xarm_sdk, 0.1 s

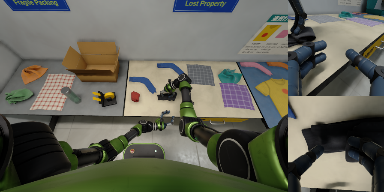R 563 -191 842, 0 9 -100, 3 -100 -9, 40, tips 0 -29 146, 12 28 147, -12 28 147. L 384 -208 849, 65 -75 -9, -75 -66 0, 32, tips 0 25 145, 12 -24 146, -12 -24 147. Base. Head 0 62. Camera 98 -1 1712, 47 0 -88, 0 -100 0
right.set_servo_cartesian([562.8, -190.8, 842.5, -174.8, 0.1, 1.7])
right.set_gripper_position(270)
right.move_thumb(0.0, -29.1, 145.5)
right.move_index(11.5, 28.1, 146.8)
right.move_middle(-11.5, 28.1, 146.6)
left.set_servo_cartesian([384.2, -207.7, 848.7, -179.6, -85.1, -49.3])
left.set_gripper_position(215)
left.move_thumb(0.0, 25.2, 145.2)
left.move_index(11.5, -24.0, 146.5)
left.move_middle(-11.5, -23.7, 146.6)
base.move(0.0, 0.0, 0.0)
head.move(0.0, 62.1)

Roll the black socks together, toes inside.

right.set_servo_cartesian([563.9, -191.5, 855.7, -169.2, 0.1, -1.3])
right.set_gripper_position(272)
right.move_thumb(0.0, -29.3, 145.8)
right.move_index(11.5, 28.4, 146.6)
right.move_middle(-11.5, 28.3, 147.0)
left.set_servo_cartesian([384.3, -207.8, 848.7, -179.7, -85.1, -49.2])
left.set_gripper_position(217)
left.move_thumb(0.0, 25.5, 145.2)
left.move_index(11.5, -24.4, 146.7)
left.move_middle(-11.5, -24.3, 146.5)
base.move(-0.2, 0.0, 0.0)
head.move(0.2, 62.1)
